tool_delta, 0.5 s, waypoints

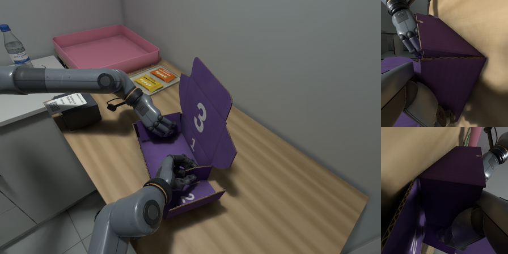R 37 509 325, 80 49 35, -40 0 92, 0, tips 17 39 123, 24 54 124, 6 53 124, -13 52 120. L -41 519 516, 67 69 27, -40 3 91, 22, tips 16 -24 123, 25 -65 125, 6 -61 123, -13 -56 120. Base. Camera 551, 5 70 71, 100 -8 0

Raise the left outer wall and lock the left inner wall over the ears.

R502501502500500500500t502515494i499492497m500494497r500498499 L500502501498533500501t500501500i500499500m500499499r500499500 B500500499
